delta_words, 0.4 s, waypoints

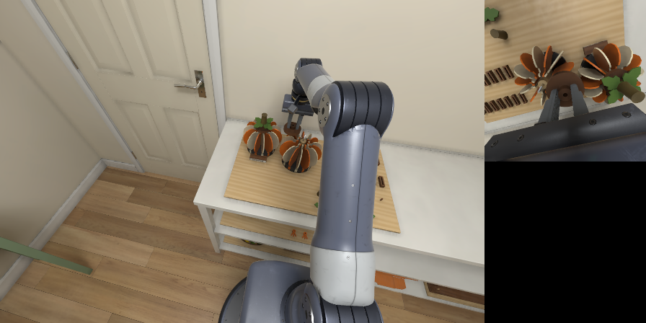R 201 549 609, -1 100 2, -98 -1 22, 22. Base. Camera 1588, 0 79 61, 100 0 0

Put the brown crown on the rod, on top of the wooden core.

R right 56 down 7 near 14 close 4 B500500500
